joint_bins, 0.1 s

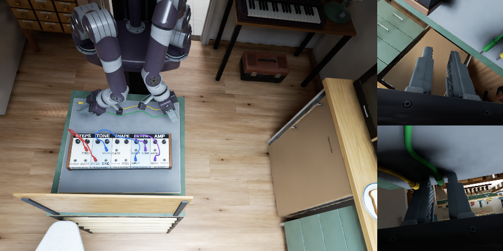R joints -29 40 4 124 127 -53 -12, 348 -192 30, 1 -72 -69, 100 0 1, 22. L joints -19 22 -6 135 122 -36 -3, 404 188 109, 28 44 -86, -90 -20 -39, 22. Torso joints 688. Base. Camera 925 106 1111, -43 13 -89, 1 99 14

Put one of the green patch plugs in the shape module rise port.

128 129 128 128 128 127 127 1 128 128 128 128 128 128 128 60 128 128 128 128
